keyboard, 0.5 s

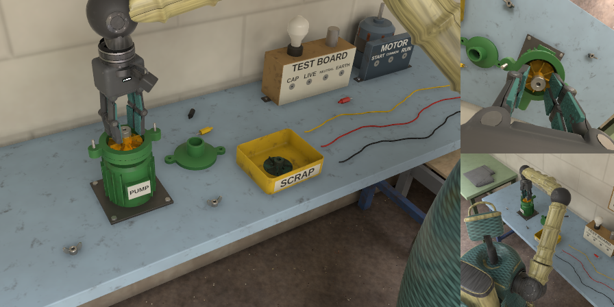R -183 558 788, -1 100 0, -77 0 -64, 38. Camera 1519, 3 62 79, 100 -5 0

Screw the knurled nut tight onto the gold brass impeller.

> r1 q60
